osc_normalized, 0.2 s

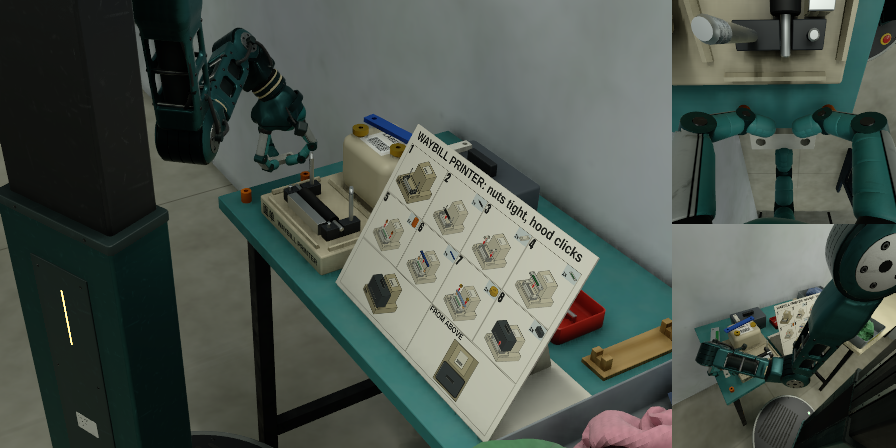R 395 66 66, 0 0 -100, -58 82 0, 23, tips 0 -18 135, 16 9 134, -20 12 136. Base. Camera -841 -956 994, 68 49 -55, 59 -81 0

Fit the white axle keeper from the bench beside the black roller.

[-0.071, -0.157, 0.240, 0.000, 0.000, 0.000, 0.89, 0.000, 0.000, 0.000, 0.000, 0.000, 0.000, 0.000, 0.000, 0.000, 0.000, 0.000, 0.000]
